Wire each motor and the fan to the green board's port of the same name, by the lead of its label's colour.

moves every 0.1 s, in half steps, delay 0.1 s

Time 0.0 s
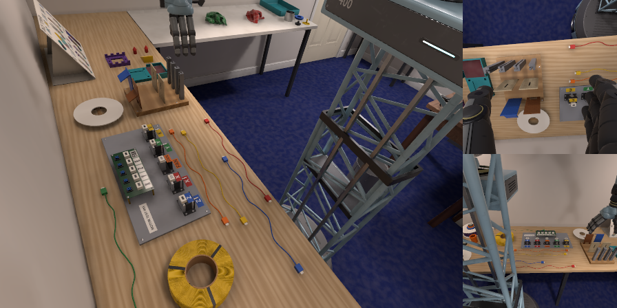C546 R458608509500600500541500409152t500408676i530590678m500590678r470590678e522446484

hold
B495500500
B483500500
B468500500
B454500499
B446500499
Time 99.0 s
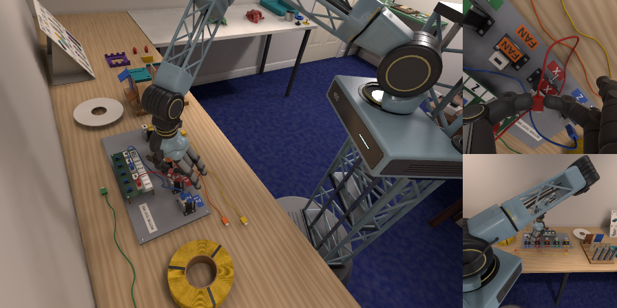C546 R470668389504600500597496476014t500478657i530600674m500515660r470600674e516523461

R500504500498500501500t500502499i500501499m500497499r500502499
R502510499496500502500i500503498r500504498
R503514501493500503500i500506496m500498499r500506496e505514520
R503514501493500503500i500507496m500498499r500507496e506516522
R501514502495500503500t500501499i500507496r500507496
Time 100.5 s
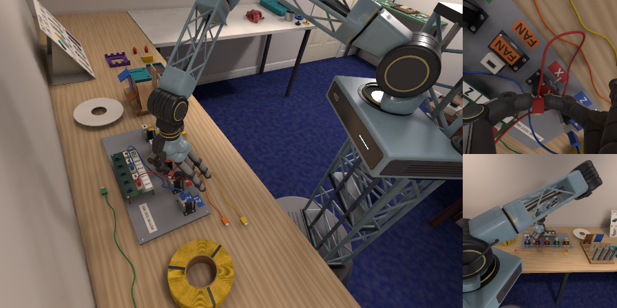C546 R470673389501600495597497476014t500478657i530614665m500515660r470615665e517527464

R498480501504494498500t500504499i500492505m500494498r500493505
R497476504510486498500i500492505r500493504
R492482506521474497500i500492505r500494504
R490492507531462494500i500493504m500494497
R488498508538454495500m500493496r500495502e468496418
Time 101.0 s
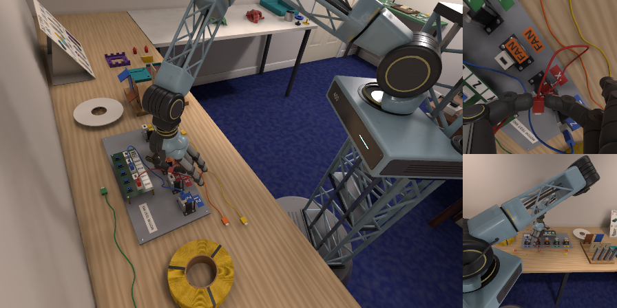C546 R469669390503600505599497489013t500479657i530603673m500515661r470605672e516523461

R486500509539452499500i500497501r500497501
R488500512539452504500
R485498511538454506500i500498501m500493497r500496502
R486500509537452509500e484488415
R487502506536454512500e486494420
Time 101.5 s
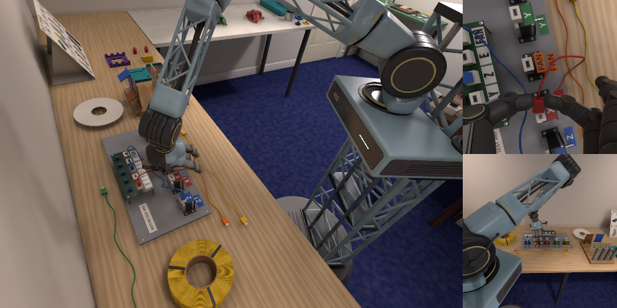C546 R466668394494593537595495530013t500478657i530598675m500515660r470600674e509520440

R493508503529462510500
R496512500520474510500
R501516497509486505500
R506514493500496500500
R507506492488502493500
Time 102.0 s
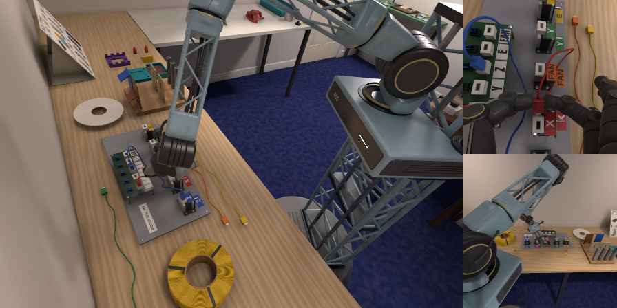C546 R464671394477584549585493552013t500478657i530597675m500515661r470598675e507520425

R506498490476502487500
R506492490466502481500e519494591
R508490489459502475500e523504609
R508492489454504473500e526518620
R508494489455504475500e527530618
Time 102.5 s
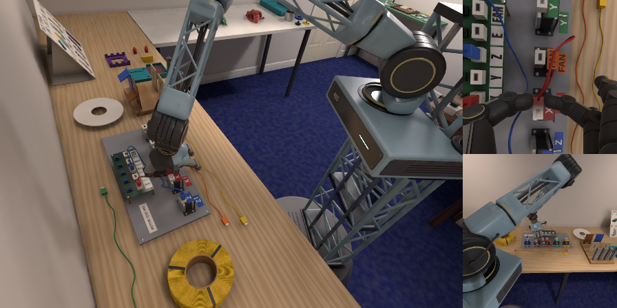C546 R466670391492596527586493551013t500478657i530597675m500515661r470598675e510520441

R508496489461502479500
R506498493471500485500
R503500496482500491500
R502500499
hold
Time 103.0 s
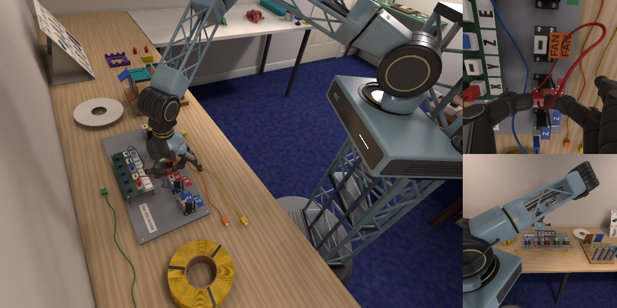C546 R468670389505600501585495552013t500478657i530597675m500515661r470598675e515527462

hold
hold
hold
R501500497
hold
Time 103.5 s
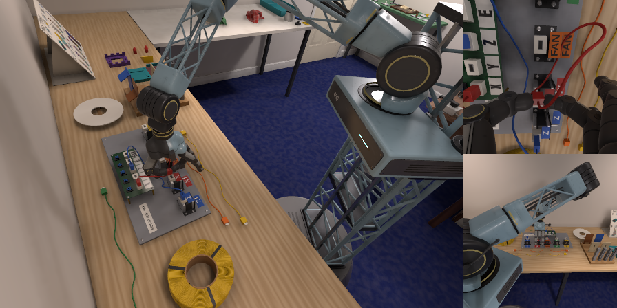C546 R468670389506600501585495552013t500478657i530597675m500515661r470598675e515528462

R500498500t500505498m500490495
R500494500t500506498i500498500r500498501
R500486500500504500500i500498501
R500476500501510502500i500498501r500498501
R502470499501524502500m500490495
